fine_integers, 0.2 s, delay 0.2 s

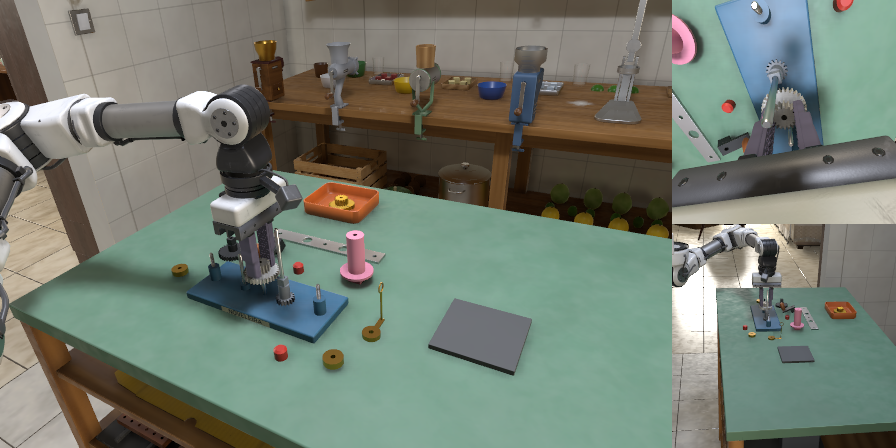R 577 -162 71, 0 0 -100, -98 18 0, 23. Base. Camera 51 -495 458, 82 33 -47, 34 -94 -6
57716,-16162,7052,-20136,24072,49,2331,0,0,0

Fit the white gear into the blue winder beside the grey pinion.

57696,-16169,5821,-20145,24078,51,33,-14,12,0
